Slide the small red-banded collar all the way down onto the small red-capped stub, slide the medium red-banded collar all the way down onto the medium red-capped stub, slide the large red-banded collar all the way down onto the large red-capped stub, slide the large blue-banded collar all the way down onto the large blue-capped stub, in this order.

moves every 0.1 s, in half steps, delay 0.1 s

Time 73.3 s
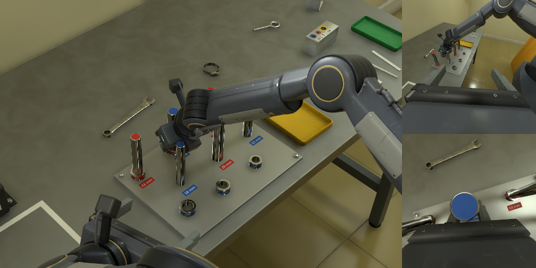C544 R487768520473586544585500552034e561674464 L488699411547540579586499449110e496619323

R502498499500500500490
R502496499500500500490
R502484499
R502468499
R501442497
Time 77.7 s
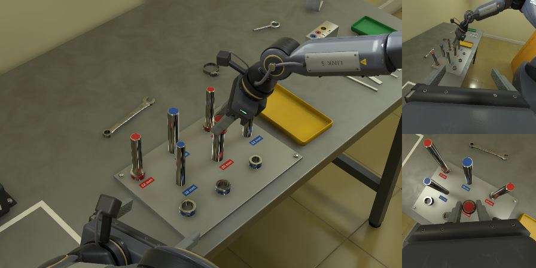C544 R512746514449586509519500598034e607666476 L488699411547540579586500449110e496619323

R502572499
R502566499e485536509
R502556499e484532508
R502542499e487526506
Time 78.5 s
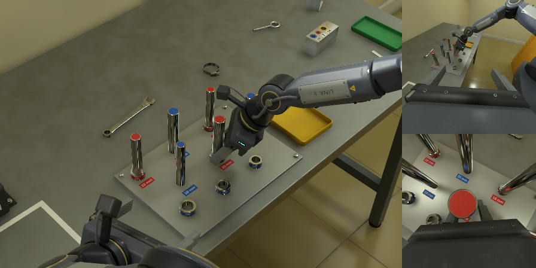C544 R512769514448585510518500598048e604679480 L488699411547540579586500449110e496619323

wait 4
R498498496
hold
R499498498
hold
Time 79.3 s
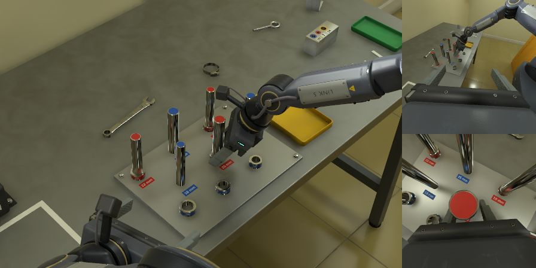C544 R511769513448585510518500598050e604679480 L488699411547540579586499449110e496619323

hold
R501486497
R501468497
R502444499
R502424499500500500503
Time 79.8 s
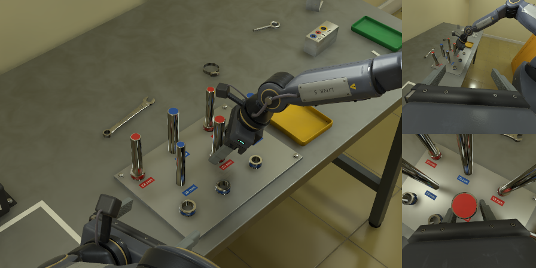C544 R511766513448585510518500598050e604677479 L488699411547540579586499449110e496619323

R502406499
R498394496
R493396481500496500500
R484406461500490500500
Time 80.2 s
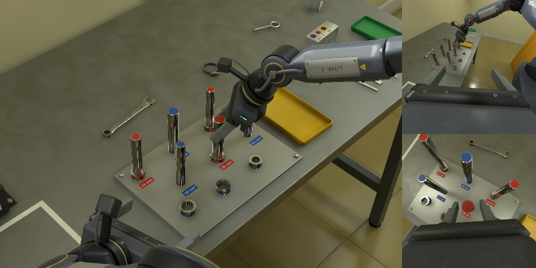C544 R511747514448585510519500598050e607667476 L488699411547540579586499449110e496619323

R472430436500484500500e491454480
R463456411499480498500e481464482
R457482399499476498500e474478488
R456502397499476498500e471492494
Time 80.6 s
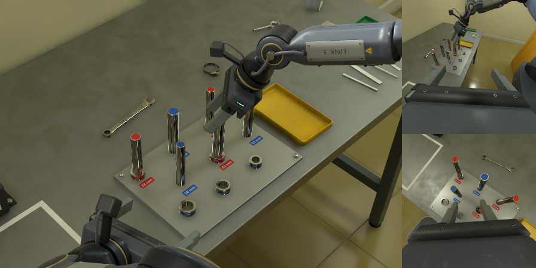C544 R506733501448585504508500600053e606657472 L488699411547540579586499449110e496619323

R462530403500478500500
R467556414500480500500
R475578437500486500500
R483592455500490500500
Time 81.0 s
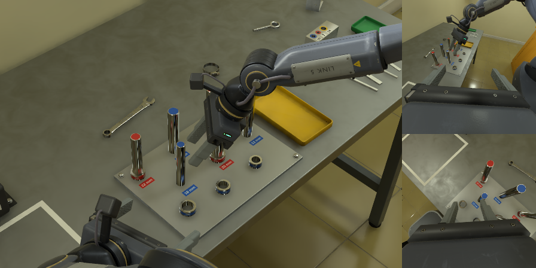C544 R498738481448585496493500600053e600658472 L488699411547540579586500449110e496619323

R493590475500494500500
R496580486
R499558494
R501538497
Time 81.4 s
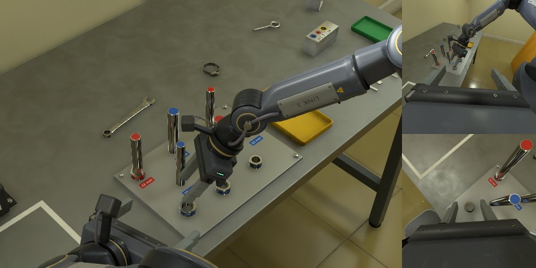C544 R495757475449586493487500599053e593667475 L488699411547540579586499449110e496619323

R502520499
R502508499
hold
hold
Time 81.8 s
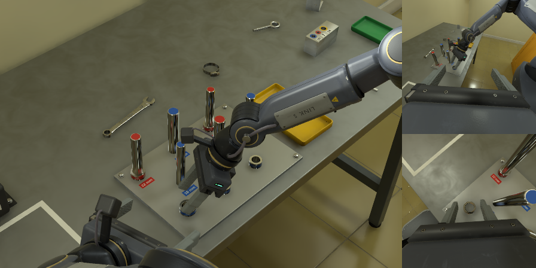C544 R495763475449586493488500599053e591670476 L488699411547540579586499449110e496619323

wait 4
R503498501
hold
hold
hold
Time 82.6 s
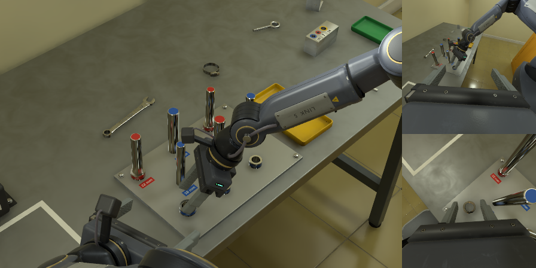C544 R495763475449586493487500599053e591670476 L488699411547540579586499449110e496619323

R501510497
R502522499
R502526499
R502522499
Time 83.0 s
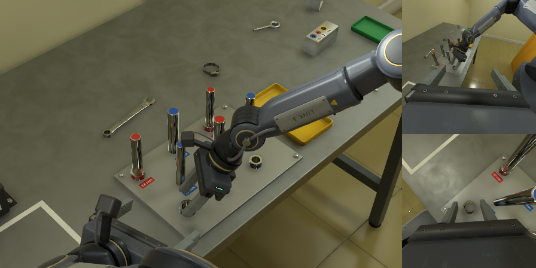C544 R495766475449586493487500599053e591671476 L488699411547540579586499449110e496619323

R502514499
hold
hold
R502498499500498500460
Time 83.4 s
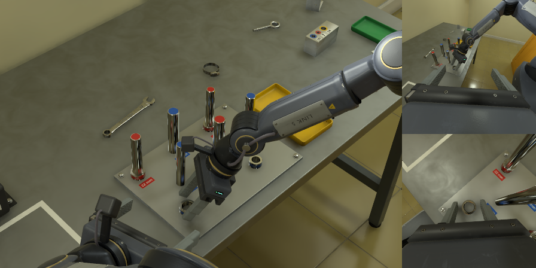C544 R495768475449586493487500599053e590673476 L488699411547540579586499449110e496619323

R502498499500498500460
R500498500500500500460
hold
R501498497500500500460
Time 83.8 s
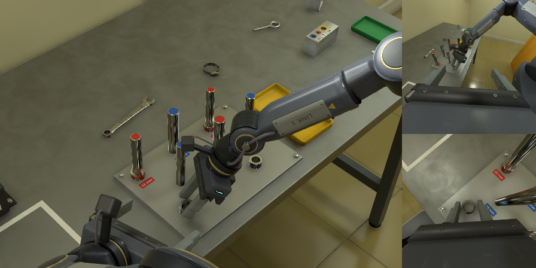C544 R495768475449586493487500599035e590674477 L488699411547540579586499449110e496619323

hold
R502496499
R502486499
R500470500
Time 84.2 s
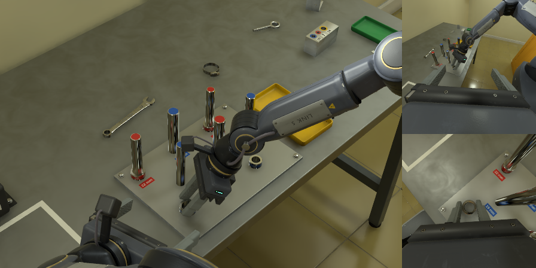C544 R495768475449586493487500599034e590674477 L488699411547540579586499449110e496619323

R501446497
R500424500500502500500e514452487
R499406507500506500500
R498396514500512500500
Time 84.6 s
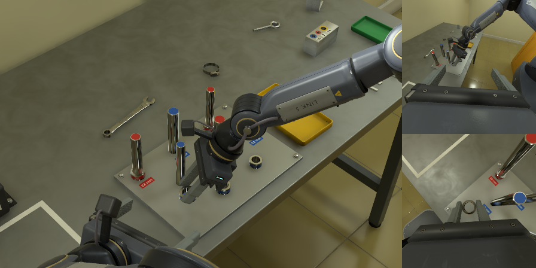C544 R495755475449586494488500599034e592667475 L488698411547540579586500449110e496619323

R497400528500522500500
R494410540500530500500
R491430548500534500500
R490450551500536500500
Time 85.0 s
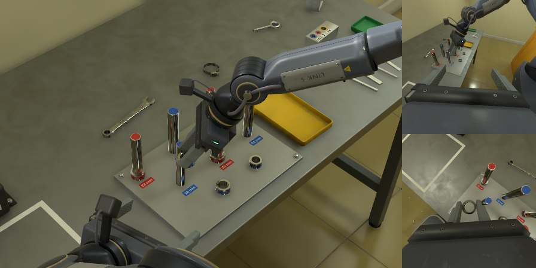C544 R494736482449586503505500600034e595655470 L488699411547540579586499449110e496619323

R490468551500538500500
R491478553503538501500
R493486552503538501500
R493492552500538500500
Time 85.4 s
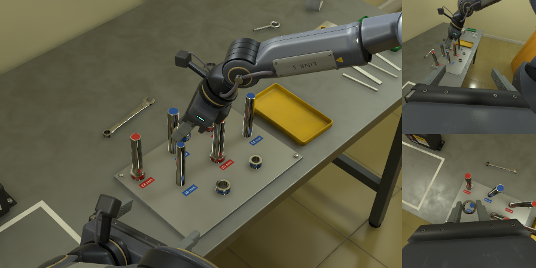C544 R492730493451586517532500595034e591649466 L488699411547540579586499449110e496619323

R493498552500538500500
R493500552502538499500
R493500552502540499500
R494502549500538500500
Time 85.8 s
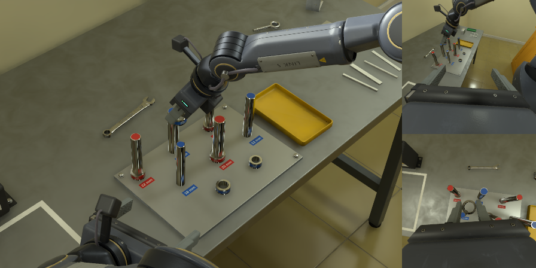C544 R490729505458586529557500582034e584648463 L488699411547540579586499449110e496619323

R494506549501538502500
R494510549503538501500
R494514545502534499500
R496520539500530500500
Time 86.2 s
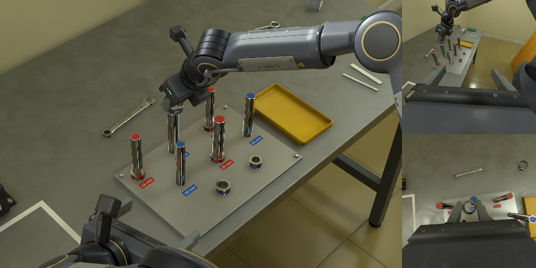C544 R488731515467586540578500563034e575651461 L488699411547540579586500449110e496619323

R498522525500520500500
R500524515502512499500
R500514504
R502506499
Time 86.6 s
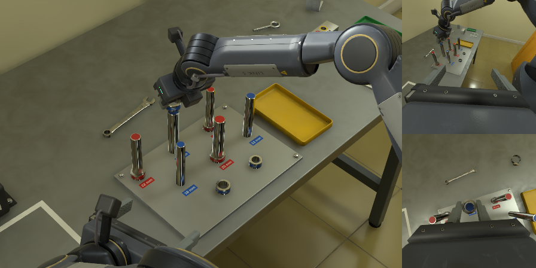C544 R487736520474586544585500552034e568657461 L488699411547540579586499449110e496619323

R502500499
hold
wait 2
R504504498
R505510496e494500496
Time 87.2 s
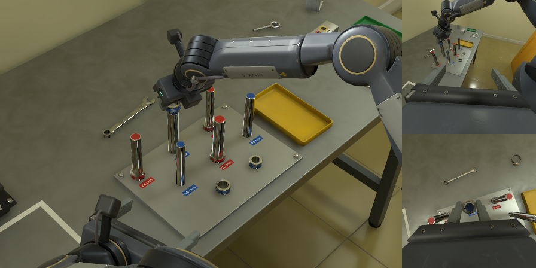C544 R487737521473586544585499552034e568657461 L488699411547540579586499449110e496619323

R505512496
R501510497
R502510499
R502510499
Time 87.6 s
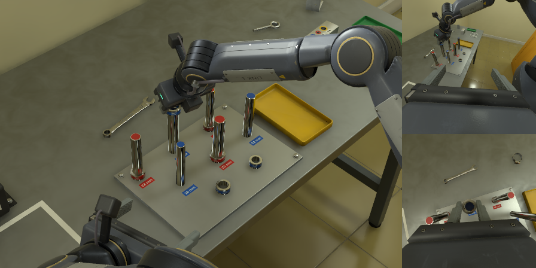C544 R487739520473586544585499552034e567657461 L488699411547540579586499449110e496619323

R502508499
hold
hold
R502510499
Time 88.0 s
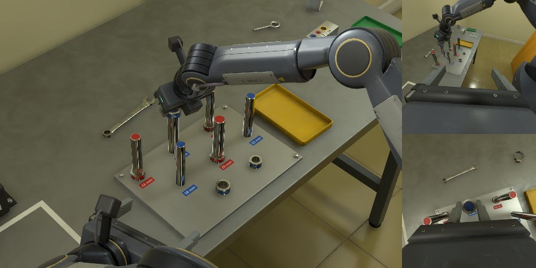C544 R488741520473586544585499552034e567658461 L488699411547540579586499449110e496619323

R502528499498500501500
R502554499497500499500
R502570499497500499500
R502578499497500499500
